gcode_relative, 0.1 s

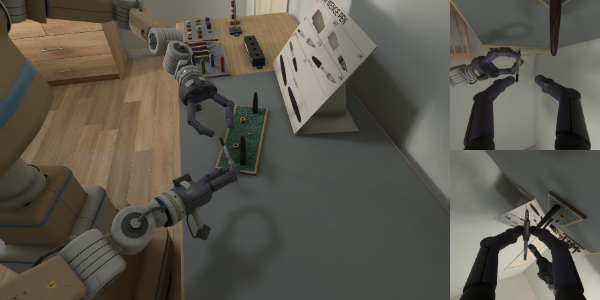R 579 -29 113, 67 72 -20, -64 42 -64, 6, tips 0 -9 145, 0 14 146. L 547 62 153, 50 -82 -29, 85 52 -1, 35, tips 0 26 146, 0 -25 147. Base. Camera 601 -396 560, -7 69 -72, 100 5 -5

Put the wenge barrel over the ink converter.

T1 G91 G1 X0.0 Y0.0 Z0.0 A0.0 B0.0 C0.0 S0.0
T2 G91 G1 X5.9 Y21.3 Z-2.0 A2.5 B3.4 C4.0 S34.7
